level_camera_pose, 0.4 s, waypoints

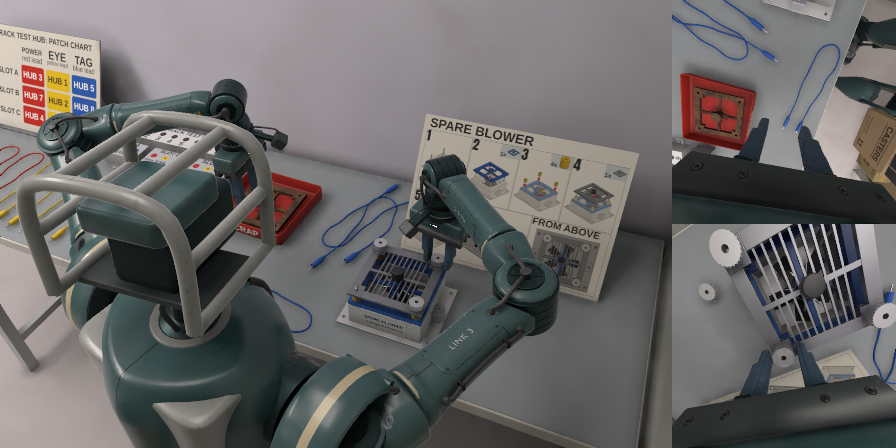R 139 863 858, -1 100 1, -79 -1 61, 35. L -226 745 947, 0 100 0, -44 0 -90, 42. Base. Camera 968, -5 66 75, 100 7 0
R535716465499600501421499561035 L444686487500600500456500410042 B500500500

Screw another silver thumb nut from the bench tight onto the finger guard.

R535716464499600501400499498014 L444686487501600500456501410042
